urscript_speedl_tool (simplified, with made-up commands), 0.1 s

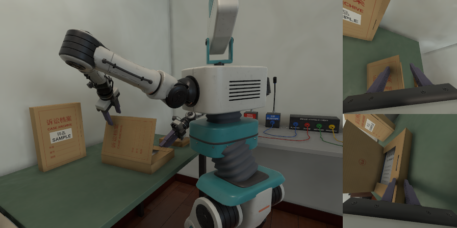R -61 364 1040, -68 56 -48, 28 80 54, 29. L -305 170 978, -5 72 69, 36 -63 69, 72. Base. Camera 407, -1 17 99, 100 3 0

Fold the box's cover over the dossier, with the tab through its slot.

right: speedl(in_tool([0.000, 0.000, 0.000, 0.00, 0.00, 0.00]), a=5)
right: rq_move(199)
left: speedl(in_tool([-0.037, 0.057, 0.142, 0.05, -0.14, -0.01]), a=5)
left: rq_move(112)
set_base([0.000, 0.000, 0.00])
